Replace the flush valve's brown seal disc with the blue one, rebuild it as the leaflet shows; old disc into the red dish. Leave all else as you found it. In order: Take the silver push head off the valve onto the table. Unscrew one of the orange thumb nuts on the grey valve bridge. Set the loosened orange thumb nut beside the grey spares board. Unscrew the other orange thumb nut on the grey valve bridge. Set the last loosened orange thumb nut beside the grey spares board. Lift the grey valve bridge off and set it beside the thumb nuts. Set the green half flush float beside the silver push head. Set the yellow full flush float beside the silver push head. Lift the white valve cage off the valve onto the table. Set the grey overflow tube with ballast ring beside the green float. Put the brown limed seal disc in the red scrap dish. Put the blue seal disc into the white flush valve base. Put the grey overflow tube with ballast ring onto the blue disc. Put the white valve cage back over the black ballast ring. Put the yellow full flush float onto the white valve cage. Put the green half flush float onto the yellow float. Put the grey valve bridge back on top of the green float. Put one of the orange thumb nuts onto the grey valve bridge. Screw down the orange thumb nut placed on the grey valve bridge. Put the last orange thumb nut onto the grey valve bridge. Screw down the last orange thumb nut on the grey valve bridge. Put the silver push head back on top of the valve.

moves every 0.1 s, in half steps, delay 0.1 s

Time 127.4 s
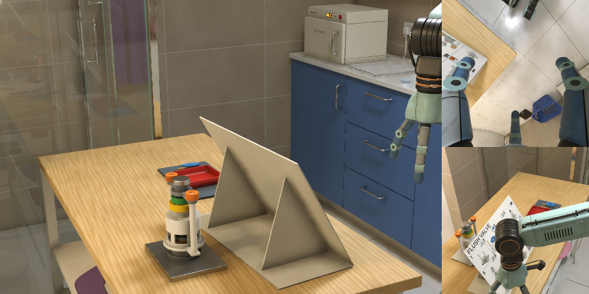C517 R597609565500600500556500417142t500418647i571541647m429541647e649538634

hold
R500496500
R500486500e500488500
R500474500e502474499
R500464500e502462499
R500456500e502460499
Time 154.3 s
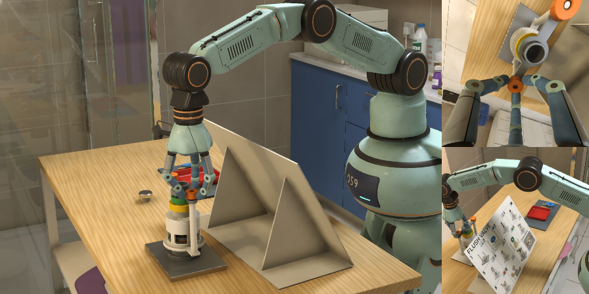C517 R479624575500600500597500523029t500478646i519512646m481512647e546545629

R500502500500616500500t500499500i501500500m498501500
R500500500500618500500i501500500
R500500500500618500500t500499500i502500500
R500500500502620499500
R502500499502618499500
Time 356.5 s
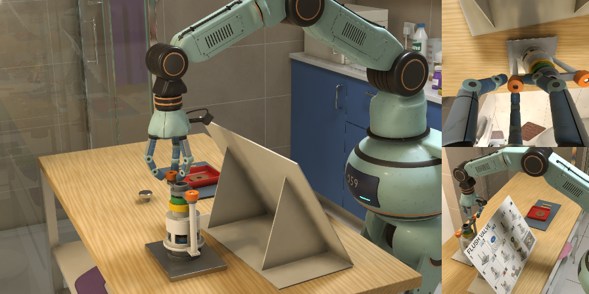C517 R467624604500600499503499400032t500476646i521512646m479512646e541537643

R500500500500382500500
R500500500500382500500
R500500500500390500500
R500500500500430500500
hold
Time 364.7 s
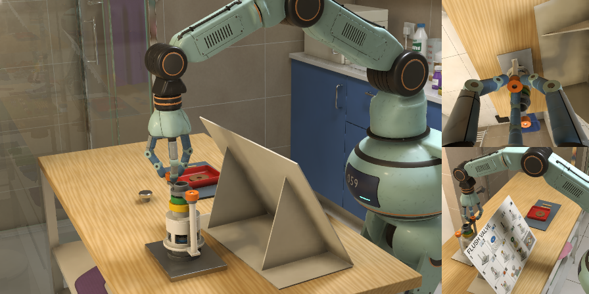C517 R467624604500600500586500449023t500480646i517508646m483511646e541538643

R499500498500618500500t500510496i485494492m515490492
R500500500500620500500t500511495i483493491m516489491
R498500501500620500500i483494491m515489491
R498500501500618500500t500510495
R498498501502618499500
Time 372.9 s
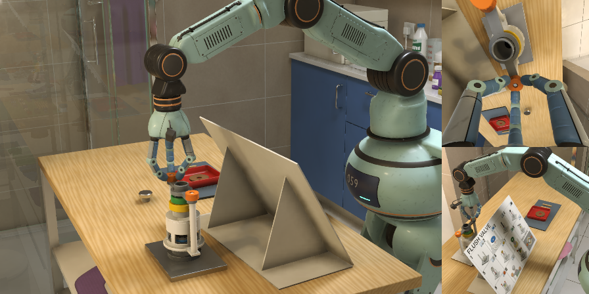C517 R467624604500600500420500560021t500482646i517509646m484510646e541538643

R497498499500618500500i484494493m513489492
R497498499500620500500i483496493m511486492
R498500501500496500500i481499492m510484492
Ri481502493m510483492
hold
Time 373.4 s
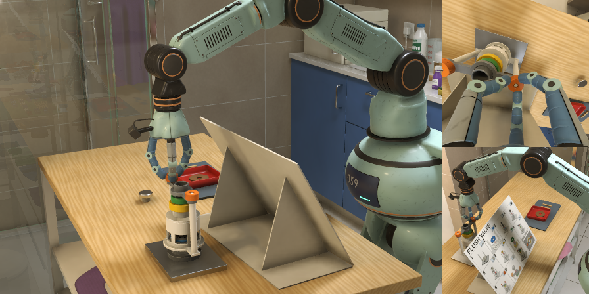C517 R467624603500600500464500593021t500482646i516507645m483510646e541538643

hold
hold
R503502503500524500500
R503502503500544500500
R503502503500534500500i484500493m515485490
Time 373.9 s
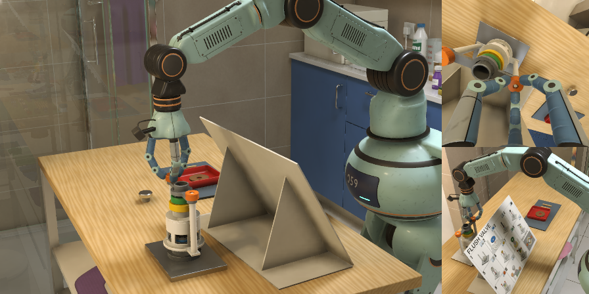C517 R467624603500600500477500597021t500482646i516507645m483510646e541538643

hold
Ri482502493m513484491
hold
Rt500510496i488498495m509487494
R502500504t500503499i495501499m503495498
Rt500499500i501501500m499501500
R501500502t500497500i502503500m497502500
Rt500496500i504503500m496502500
Rt500485499i512510500m488506500
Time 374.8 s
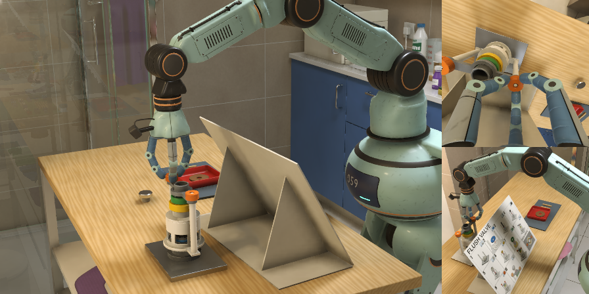C517 R467624604500600500483500598026t500479647i519507646m482512646e541538643

R500496500i510509500m490505500
R502474499t500492500i506507501
R501452502500496500500
R496450517500472500500
R487468536502444499500
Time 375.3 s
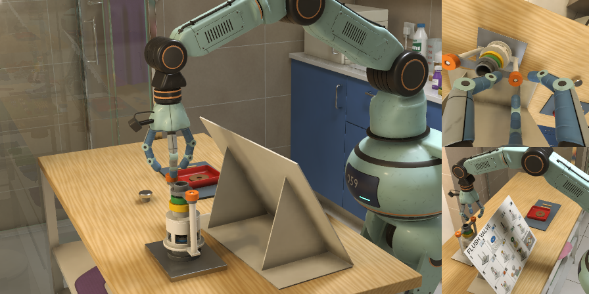C517 R467617604500600500479500598051t500466647i529516647m472517646e542535644

R476496568500420500500
R468526597499408498500
R463542610500404500500
R461550615500402500500
R463556615500400500500
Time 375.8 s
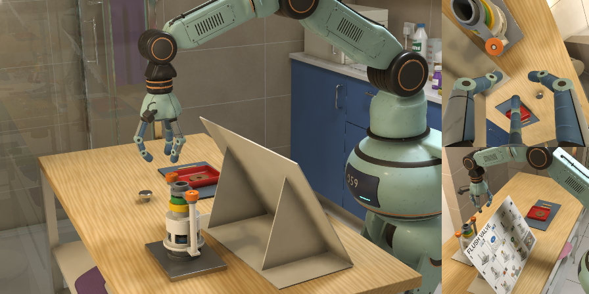C517 R460621627500600500416500554051t500467647i529517647m471517646e537535656

R463560615500400500500
R463562610501402502500
R464566608501402502500
R464572608501400502500
R465572601501402502500
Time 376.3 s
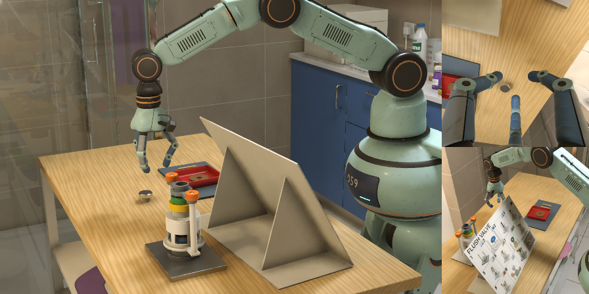C517 R451636655500600500404500473051t500467647i529517647m471517646e530542666

R471572587500400500500
R478568567500402500500
R486560545501402502500
R491546525501408502500
R496524510501440502500
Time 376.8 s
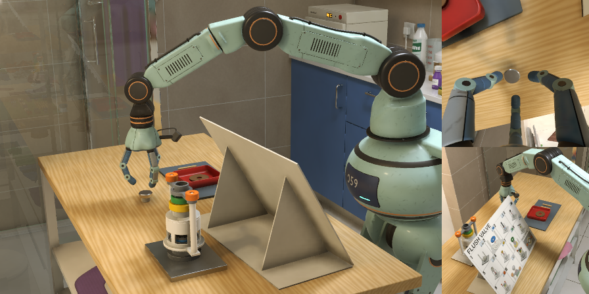C517 R444655676501600499464500407051t500467647i529517647m471517646e523557677

R501508502
hold
hold
R497514497t500505500i495497500m503497501
R496526495
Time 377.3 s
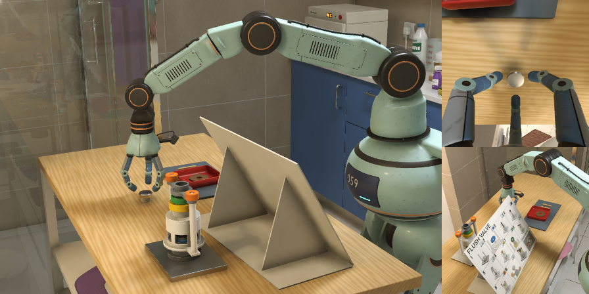C517 R443658677500600500489500401051t500467647i529516647m471517646e522560677

R498528496500502500500t500505500i495497500m504497500
R499522498t500505500i495497500m505497500
R500512500t500505500i495497500m505497500
Rt500505500i495497500m505497500
Rt500501499i498499499m502499499
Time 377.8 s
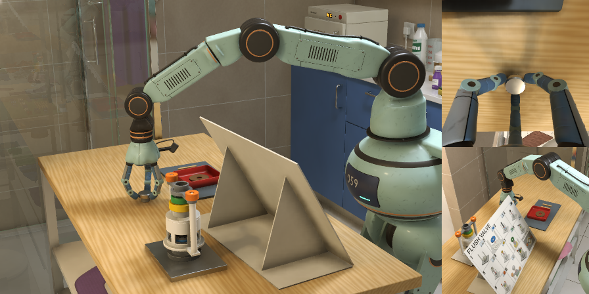C517 R443664677500600500488500401035t500475647i522512647m477513647e521563677

Rt500505498i493496497m507496497
Rt500509496i488493494m512493494
Rt500511496i485492493m515492493
hold
hold
R500472500m514492494
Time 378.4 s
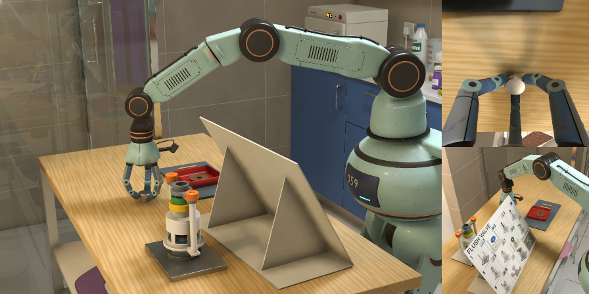C517 R443664677500600500488500401032t500476646i520512646m478512646e521563677

R501442497
R503408490
R508390477
R514382460
R521388442
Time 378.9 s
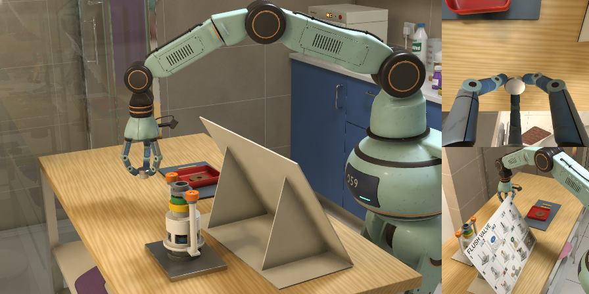C517 R445640672499600500488500401032t500476646i520512646m478512646e527547675

R527402422
R531414407
R538430396
R542446390
R541458384
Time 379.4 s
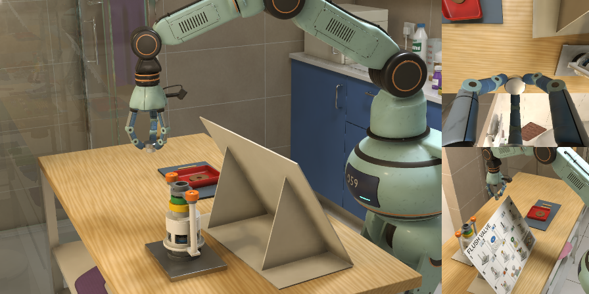C517 R454618646499600500488500401032t500476646i520512646m478512646e536533663

R544470380499498498500
R544480376
R543488379
R544496376
R542504381
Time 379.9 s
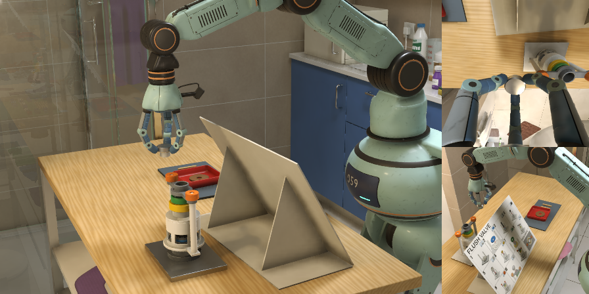C517 R466613613500600500489500401032t500476646i520512646m478512646e543532648

R539508394
R534512408
R526516431
R517516452
R507510475
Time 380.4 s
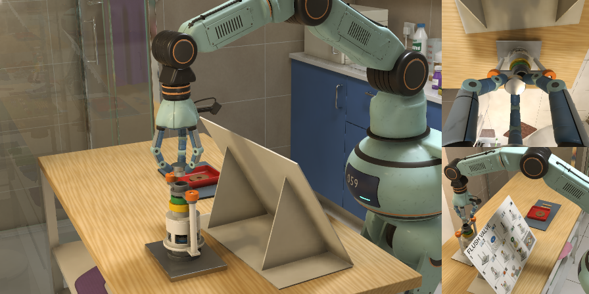C517 R473616591500600500489500401032t500476646i520512646m478512646e545537637

hold
R500500500
hold
hold
R500504500
R499508503
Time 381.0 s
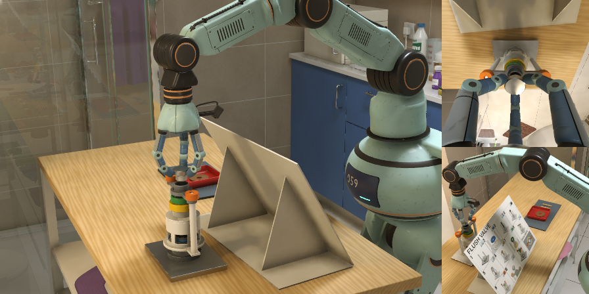C517 R474617590500600500489500401032t500476646i520512646m478512646e545538637

R499512503
R500514500
R502514499i487492494
R500512500
R500510500
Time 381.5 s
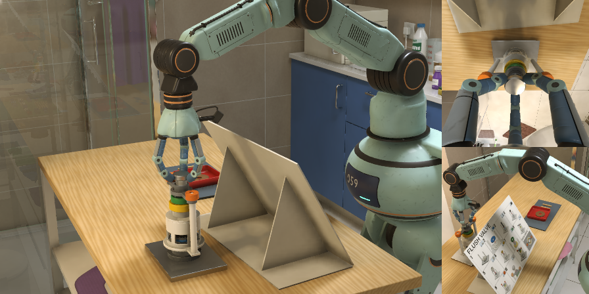C517 R474620590500600500489500401032t500476646i520511646m478512646e544539637

R500510500
hold
hold
hold
Rt500505498i493496497m507496497
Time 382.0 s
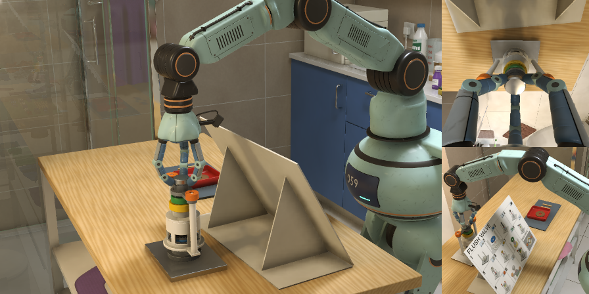C517 R474622590500600500489500401032t500476646i521511646m478512646e544539636

R500502500t500501500i499500500m501500500
Rt500498500i502501500m498501500
Rt500496500i503502500m497502500
Rt500489500i510506500m491505500
R500496500t500483500i516509500m485509500
R500472500t500487500i513507500m488507500
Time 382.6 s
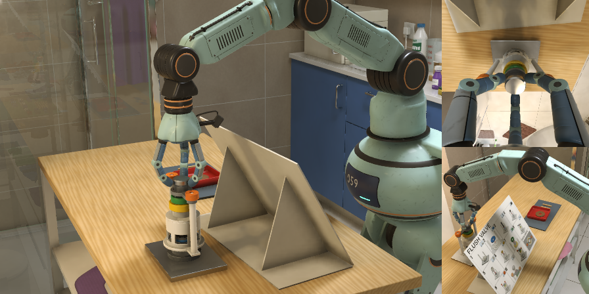C517 R474622590500600500489500401049t500467647i527516647m472516647e544539636

R508444503i507504500m494504500
R537424515m498501500
R566416529
R588408540
R594410544
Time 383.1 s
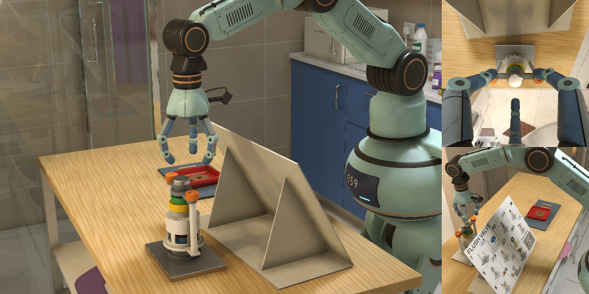C517 R481607593500600499489499401069t500457647i537521647m463521647e551527641

R590416541
R579428535
R561446527
R542464519
R522482511
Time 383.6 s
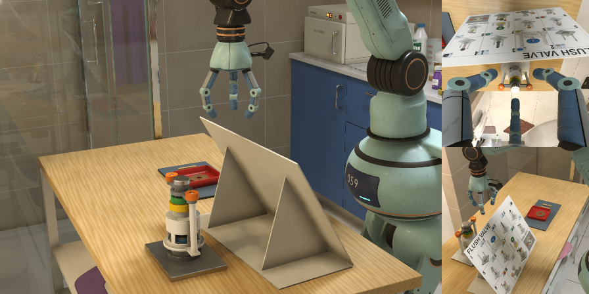C517 R504586603499600499489499401070t500457647i537521647m463521647e573505654

hold
R500500500
hold
hold
hold
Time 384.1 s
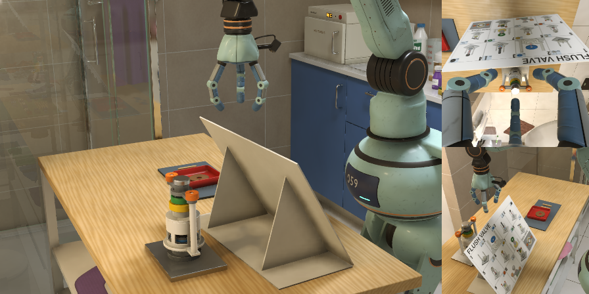C517 R506584604500600500489500401070t500457647i537521647m463521647e574504655

hold
hold
hold
hold
hold
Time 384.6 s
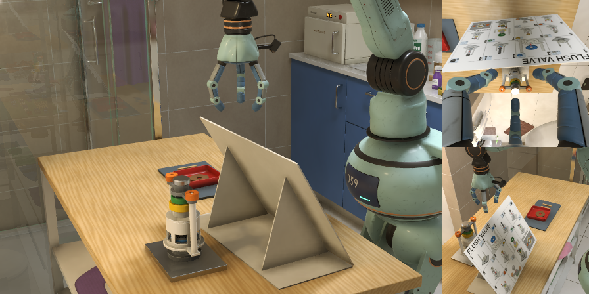C517 R506584604500600500489500401070t500457647i537521647m463521647e574504655

hold
hold
hold
hold
hold
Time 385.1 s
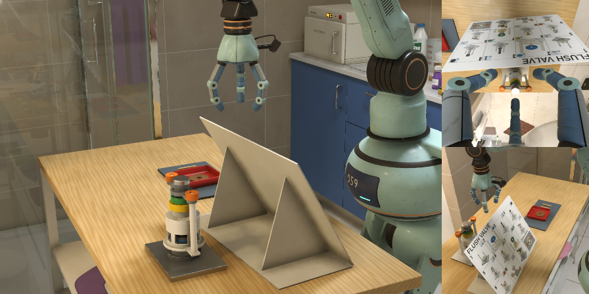C517 R506584604500600500489500401070t500457647i537521647m463521647e574504655

done
